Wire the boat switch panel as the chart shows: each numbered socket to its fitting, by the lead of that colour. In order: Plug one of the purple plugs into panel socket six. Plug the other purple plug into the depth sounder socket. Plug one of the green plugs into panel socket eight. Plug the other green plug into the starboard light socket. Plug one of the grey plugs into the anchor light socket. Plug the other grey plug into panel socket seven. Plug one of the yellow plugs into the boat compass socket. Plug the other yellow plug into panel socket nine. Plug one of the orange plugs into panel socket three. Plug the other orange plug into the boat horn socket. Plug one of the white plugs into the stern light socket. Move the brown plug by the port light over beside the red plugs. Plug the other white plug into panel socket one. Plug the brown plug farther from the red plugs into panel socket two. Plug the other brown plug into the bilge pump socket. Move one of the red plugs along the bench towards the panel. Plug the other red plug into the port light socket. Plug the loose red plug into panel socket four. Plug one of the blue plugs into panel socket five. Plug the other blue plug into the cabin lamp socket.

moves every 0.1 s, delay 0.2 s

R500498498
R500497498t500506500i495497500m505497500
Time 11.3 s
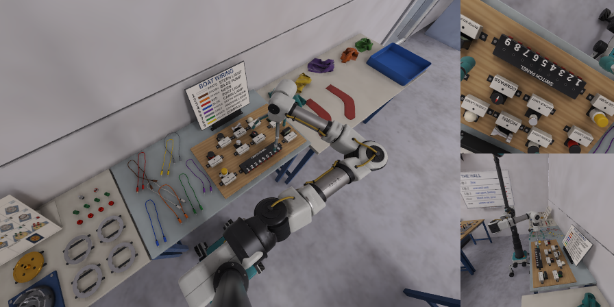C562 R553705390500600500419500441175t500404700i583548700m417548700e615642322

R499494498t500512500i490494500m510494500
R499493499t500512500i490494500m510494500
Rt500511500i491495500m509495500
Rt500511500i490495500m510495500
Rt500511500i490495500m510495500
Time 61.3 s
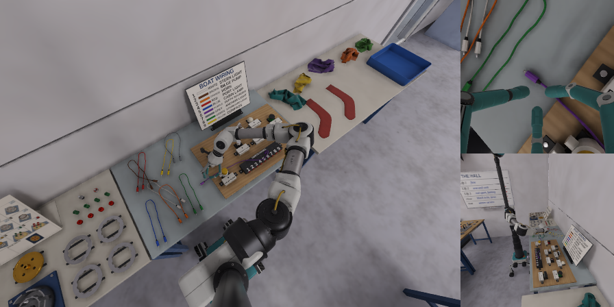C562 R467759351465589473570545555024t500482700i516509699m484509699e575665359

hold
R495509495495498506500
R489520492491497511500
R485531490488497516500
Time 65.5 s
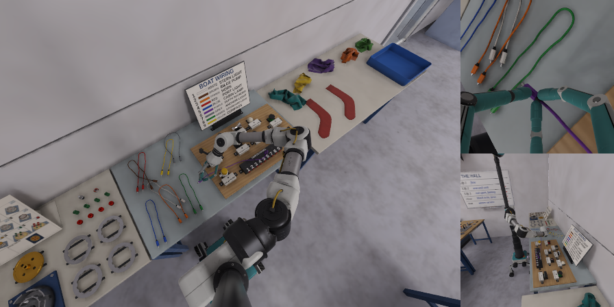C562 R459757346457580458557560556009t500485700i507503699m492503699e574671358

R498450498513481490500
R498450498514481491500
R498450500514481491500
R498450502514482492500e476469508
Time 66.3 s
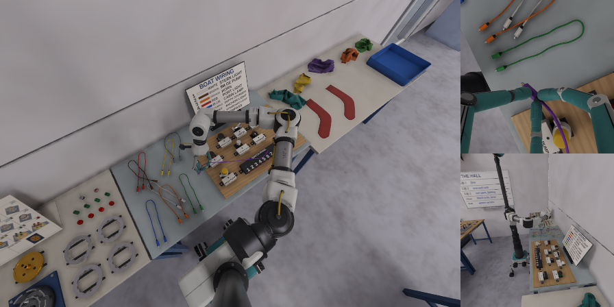C562 R461725349490596475534526590009t500485700i507503699m492503699e557651366

R509475530516482496500
R511487536516482497500
R512496539516482498500
R513501539516482499500
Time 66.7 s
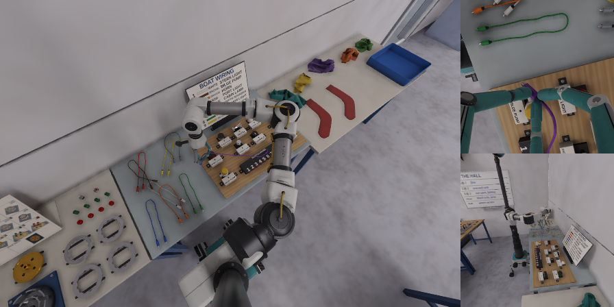C562 R464714359499600493515507599009t500485700i507503699m492503699e553642367

R512502536515483500500
R508501525511488500500
hold
hold
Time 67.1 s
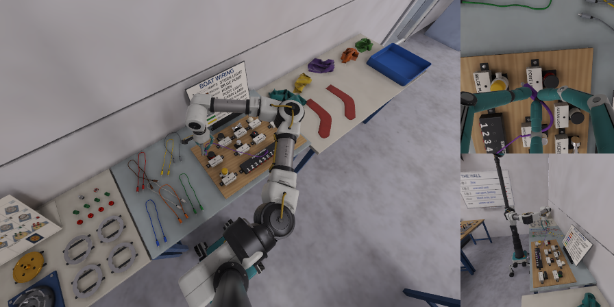C562 R468714373499600510494490599009t500485700i507503699m492503699e556640366

hold
hold
hold
B499498499
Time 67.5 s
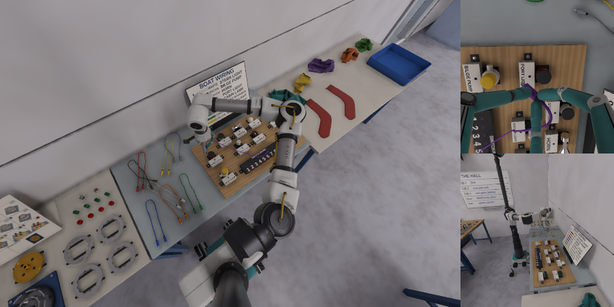C562 R468715375499599513491487599009t500485700i507503699m492503699e557640365

B498491496
B495481491
B493470486
B490460481
B488452477
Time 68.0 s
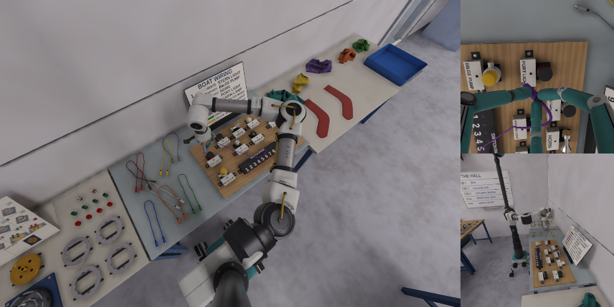C562 R470714376500599513491487599009t500485700i507503699m492503699e561640367

B485445474
B484441472
B482437470
B482436468
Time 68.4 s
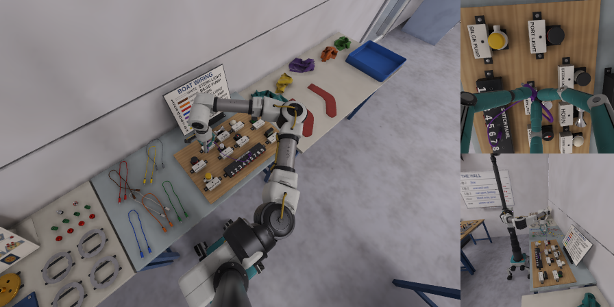C562 R471715377499599513491487599009t500485700i507503699m492504699e562641367

B482435468
B483437469
R498498497 B483439471
B485444473
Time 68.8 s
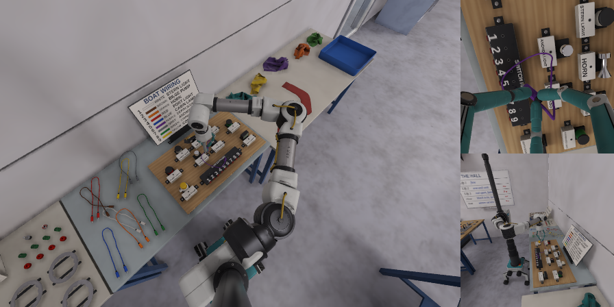C562 R469715376499599513491487599009t500485700i507503699m492504699e559641365

B487450476
B489458480
B491467484
B494477488
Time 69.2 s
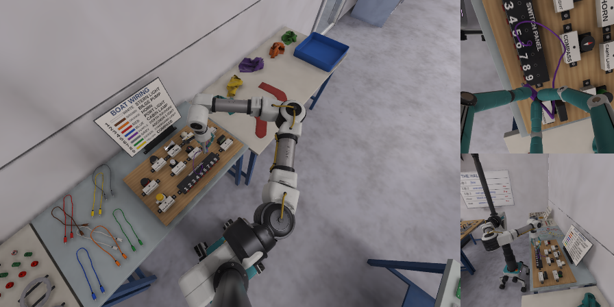C562 R467715375499599513491487599009t500485700i507503699m492504699e555640364

B497488493
hold
hold
hold
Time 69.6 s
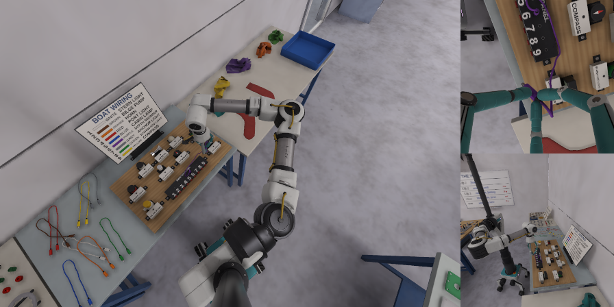C562 R466715374499599513491487599009t500485700i507503699m492504699e553640364

hold
hold
hold
hold
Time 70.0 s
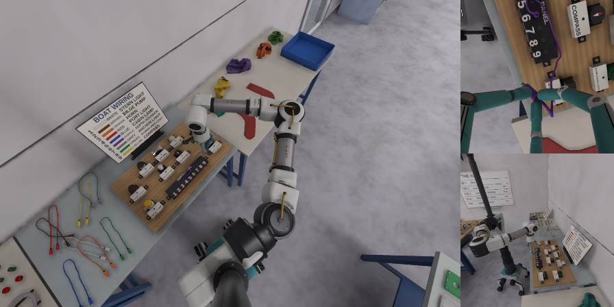C562 R468714375499599513491487599009t500485700i507503699m492504699e557640366

hold
hold
hold
R502500510505495501500
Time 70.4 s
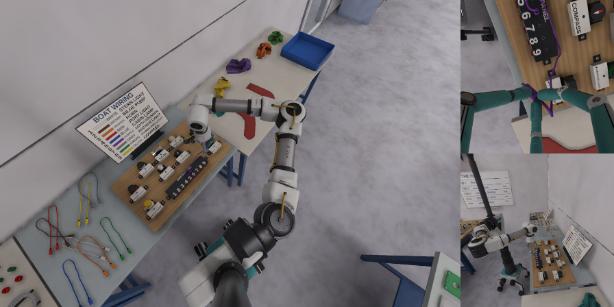C562 R468715375499599513491487599009t500485700i507503699m492504699e557640365

R505501522509489501500
R508502532513485502500
R510503535514483503500
R509505536514483504500
R509507535514483504500
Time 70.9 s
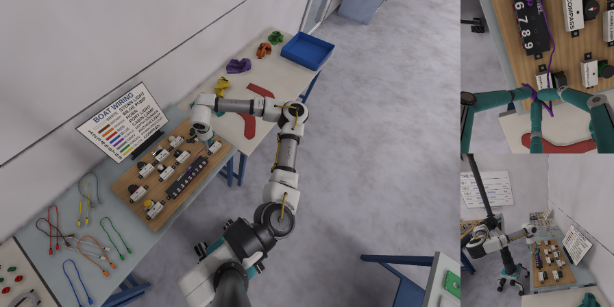C562 R470715382496598521482479596009t500485700i507503699m492504699e561641365

R509513533514483505500
R509520529514483506500
R508528523513483506500
R507533518513483507500
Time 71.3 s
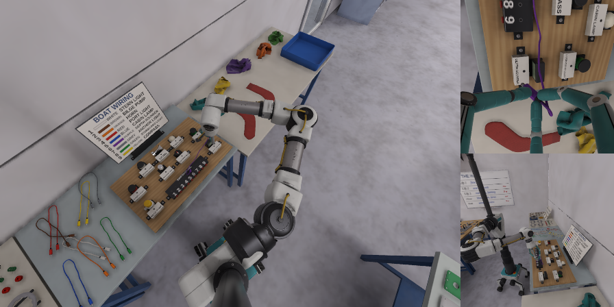C562 R472718395486593534465463586009t500485700i507503699m492504699e570644362

R505537511512483508500
R504540506512483509500
R504541501511483509500
R503541499511483509500
